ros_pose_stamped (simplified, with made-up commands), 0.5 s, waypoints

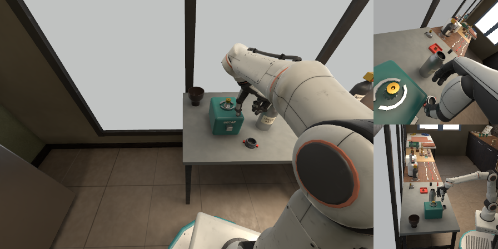R 608 64 181, -1 0 -100, 52 -85 -1, 70, tips 21 21 176, 34 112 178, 9 113 178, -14 59 90, -31 55 82. Base. Camera 18 181 633, 66 21 -72, 30 -95 0
pose: {position: {x: 0.6080, y: 0.0636, z: 0.1806}, orientation: {x: -0.962, y: -0.272, z: 0.005, w: 0.004}}
gripper: {position: 0.0701}
thumb: {thumb_x: 0.0208, thumb_y: 0.0207, thumb_z: 0.1762}
index: {index_x: 0.0338, index_y: 0.1118, index_z: 0.1780}
middle: {middle_x: 0.0086, middle_y: 0.1125, middle_z: 0.1777}
ring: {ring_x: -0.0143, ring_y: 0.0588, ring_z: 0.0904}
little: {little_x: -0.0305, little_y: 0.0549, little_z: 0.0823}
base: {forward: 0.0000, left: 0.0000, turn_left: 0.000}

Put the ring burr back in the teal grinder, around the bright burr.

pose: {position: {x: 0.5632, y: -0.0026, z: 0.0702}, orientation: {x: -0.942, y: -0.335, z: 0.006, w: 0.008}}
gripper: {position: 0.0721}
thumb: {thumb_x: 0.0211, thumb_y: 0.0194, thumb_z: 0.1763}
index: {index_x: 0.0339, index_y: 0.1126, index_z: 0.1780}
middle: {middle_x: 0.0085, middle_y: 0.1132, middle_z: 0.1776}
ring: {ring_x: -0.0142, ring_y: 0.0574, ring_z: 0.0942}
little: {little_x: -0.0297, little_y: 0.0550, little_z: 0.0843}
base: {forward: 0.0000, left: -0.0001, turn_left: 0.000}
